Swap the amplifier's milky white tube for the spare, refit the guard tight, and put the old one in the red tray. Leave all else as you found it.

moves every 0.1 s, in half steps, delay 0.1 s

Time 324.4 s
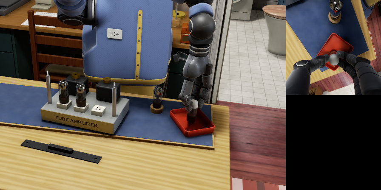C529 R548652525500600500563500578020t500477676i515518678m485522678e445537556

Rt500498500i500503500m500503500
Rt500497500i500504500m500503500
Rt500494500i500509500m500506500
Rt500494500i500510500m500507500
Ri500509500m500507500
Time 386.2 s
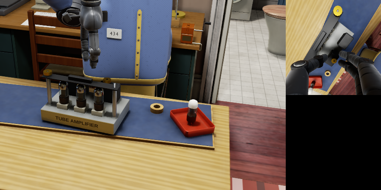C529 R468623538499600500460499592032t500472676i515526678m485526678e373517594

R554528513498424499500e532494485
R549534513501424498500e530496484
R535538511501434498500
R519540507499448497500
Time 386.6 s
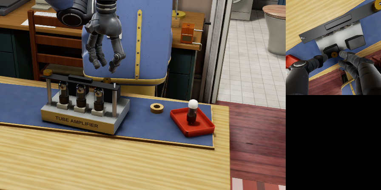C529 R478630541499600500418499558032t500472676i515526678m485526678e381516590

R509530504499468497500
R504514502500486500500
hold
hold
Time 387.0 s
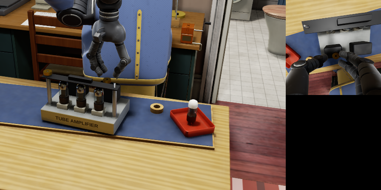C529 R479634541500600500410499544032t500472676i515526678m485526678e382517588

hold
R501500503
R500502504
R499508511
